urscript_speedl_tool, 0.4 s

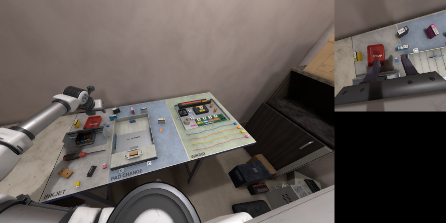R -413 464 475, -19 87 46, 96 6 27, 57. Base. Camera 604, 0 70 72, 100 0 0

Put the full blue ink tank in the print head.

speedl(in_tool([0.024, 0.102, 0.143, -0.11, 0.08, -0.04]), a=5)
rq_move(123)
set_base([0.000, 0.000, 0.000])
